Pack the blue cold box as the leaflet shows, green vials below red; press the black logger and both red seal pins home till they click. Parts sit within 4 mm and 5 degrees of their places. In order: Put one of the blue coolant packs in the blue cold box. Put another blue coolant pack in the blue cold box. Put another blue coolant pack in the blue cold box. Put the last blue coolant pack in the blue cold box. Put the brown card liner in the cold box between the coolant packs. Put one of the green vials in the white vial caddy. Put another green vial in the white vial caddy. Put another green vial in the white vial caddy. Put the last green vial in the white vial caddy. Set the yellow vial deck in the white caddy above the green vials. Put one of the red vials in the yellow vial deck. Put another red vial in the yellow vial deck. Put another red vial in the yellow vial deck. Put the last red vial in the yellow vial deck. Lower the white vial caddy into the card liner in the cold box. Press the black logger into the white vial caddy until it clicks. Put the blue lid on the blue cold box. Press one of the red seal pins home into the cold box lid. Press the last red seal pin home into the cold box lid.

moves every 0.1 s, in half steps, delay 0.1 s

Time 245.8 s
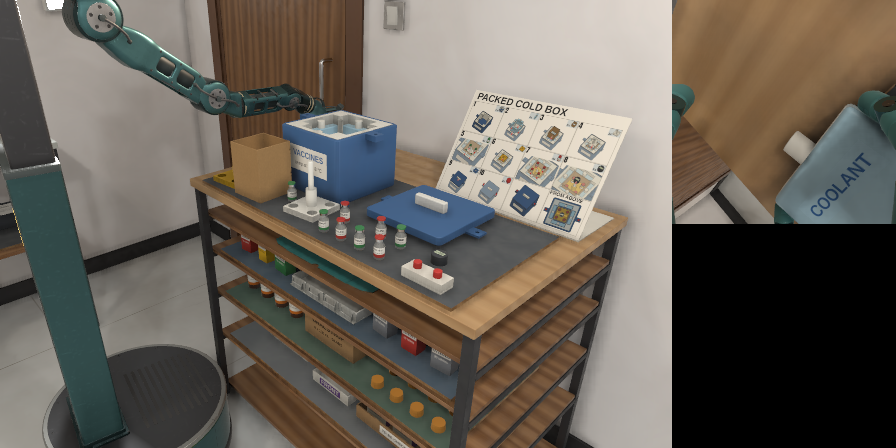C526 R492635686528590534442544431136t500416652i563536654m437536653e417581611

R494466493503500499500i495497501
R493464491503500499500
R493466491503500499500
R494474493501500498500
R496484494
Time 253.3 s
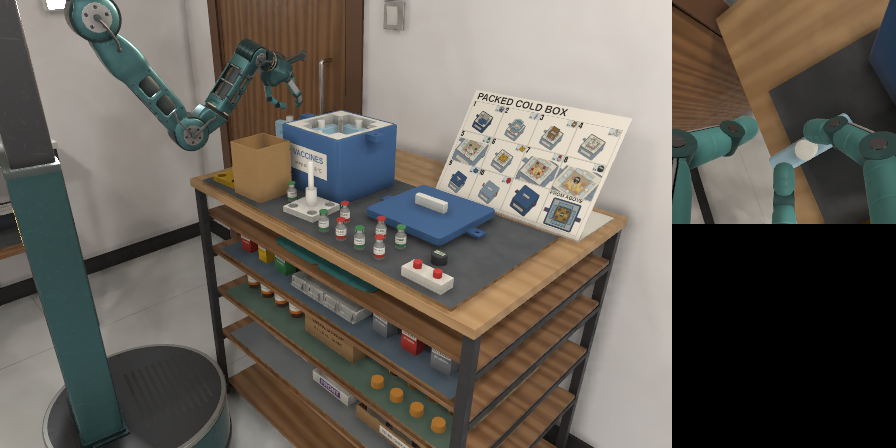C526 R468594657532585543481550415039t500469653i523513653m477513653e405599592

R499500497488478493500t500502500i499500500m501500500
R499502497487478495500t500505499i496498499m504498499
R497502497489478496500t500512496i488493494m512493494
R497502497489478496500t500502501i503502501m497502501
R497502497487478495500
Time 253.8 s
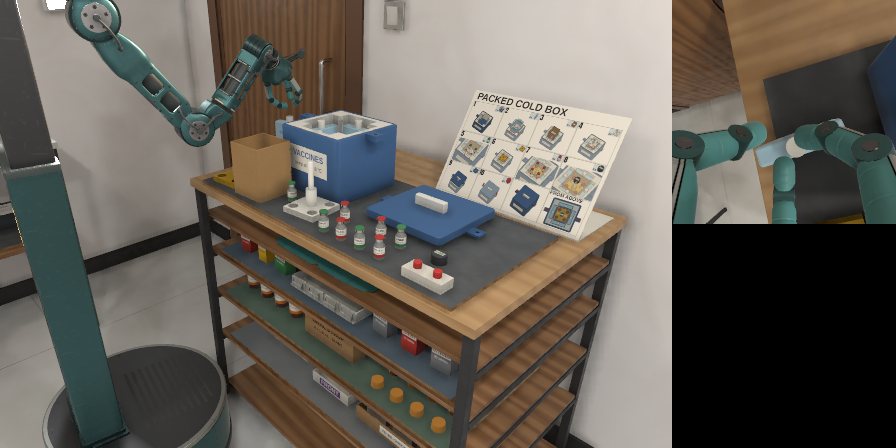C526 R467594656528587540502541409018t500478650i513507649m487507649e409596593

R499502497487478495500
R499502497490480494500
R499502497490480494500
R497500497489480496500
R497500497489482496500
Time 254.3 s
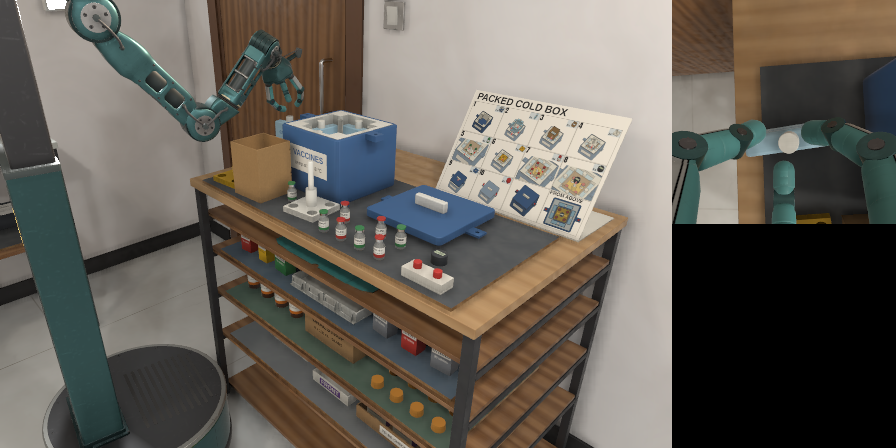C526 R467595655526590535522530407034t500474653i522513652m478513652e413593594

R499502497491484496500
R499502497491484496500
R499502497491484496500
R498500499493486497500
R498500499494488498500
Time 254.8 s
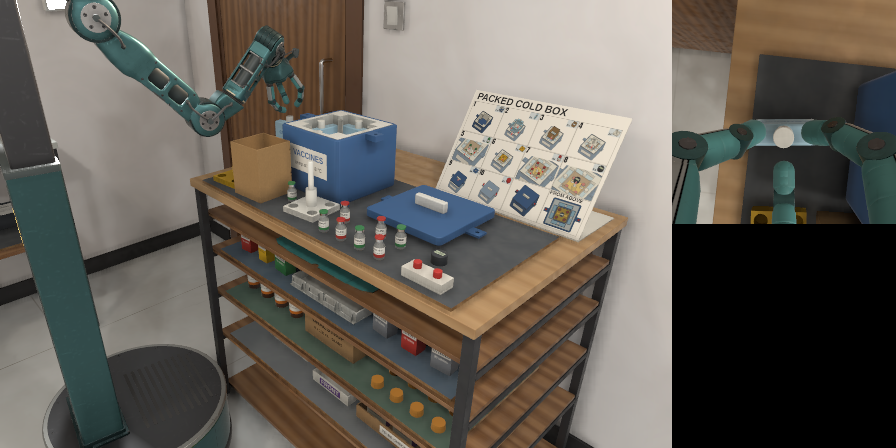C526 R466595654524592531536522409034t500474653i522513652m478513652e416591596

R498502499494490498500
R498502499494492498500
R498500499494492498500
hold
R500500500498498499500
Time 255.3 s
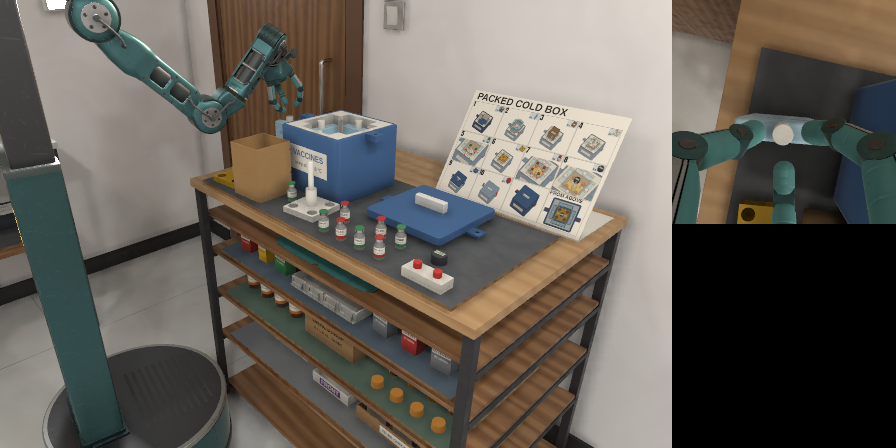C526 R466596654524593529545516412034t500474653i522513652m478513652e417589597

hold
hold
R500510500501500498500
R500522500
R498534499
R498540499
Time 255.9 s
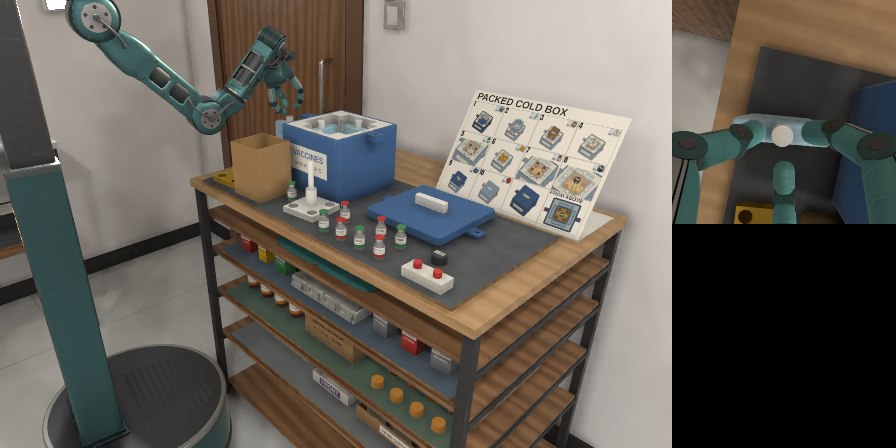C526 R466598654525593529545515412034t500474653i522513652m478513652e416590597

R500536500
R500528500
R500516500
R500510500
hold
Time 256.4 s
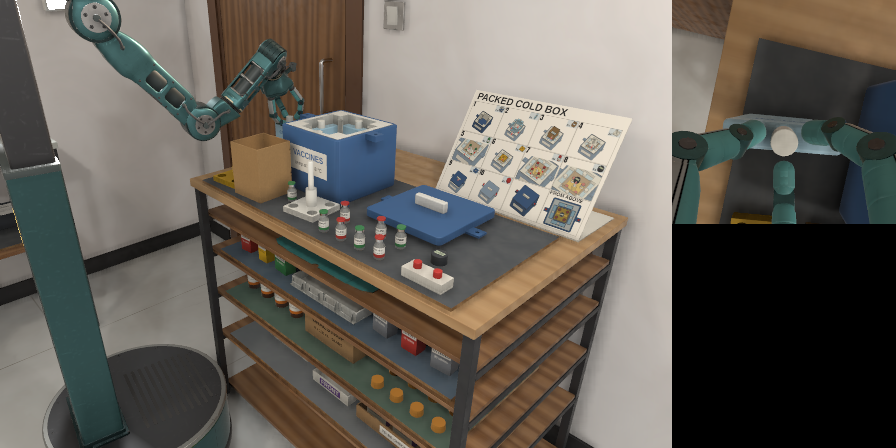C526 R466606654524593529545515412034t500474653i522513652m478513652e413593595

hold
hold
Rt500506500i496498500m504498500
hold
Rt500506500i496498500m504498500
Rt500506500i496498500m504497500
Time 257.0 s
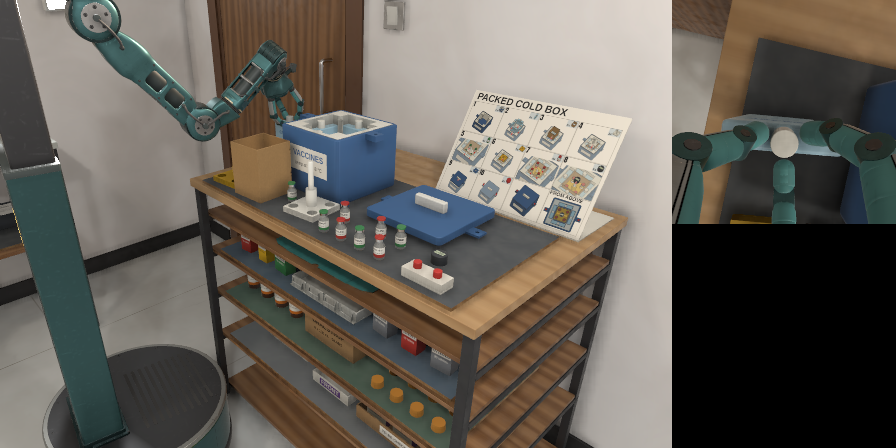C526 R466606654525593529545515412028t500479653i520511652m480511652e413593594

Rt500506499i496498500m504498500
Rt500501499i498499500m504497500
Ri500500499m505497500
Ri500500499
Rm505497500
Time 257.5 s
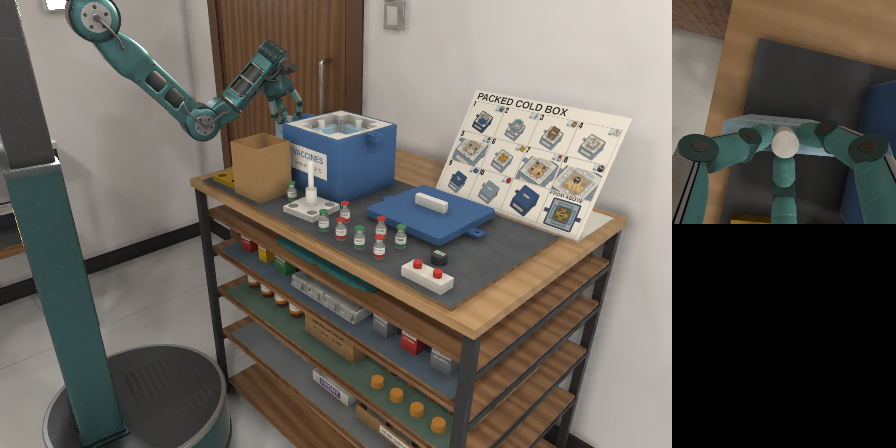C526 R466606654525593529545515412020t500481653i518510653m486508653e413593595

Rm505497500
Rm506497499
Rm506496499
Rm506496499
Rt500506498i493496497m507496496
